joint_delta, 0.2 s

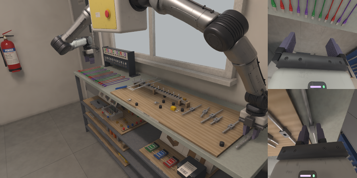R joints -10 70 -42 67 88 -35 -13, 210 -661 830, 0 0 -100, -5 -100 0, 26. L joints -51 17 54 117 48 -91 -33, 39 569 991, 0 0 -100, 0 -100 0, 94. Torso joints 558. Base. Camera -559 -888 1337, 54 75 -38, 80 -60 -6

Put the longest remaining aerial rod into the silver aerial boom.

R503493500490500499493500 B500500500
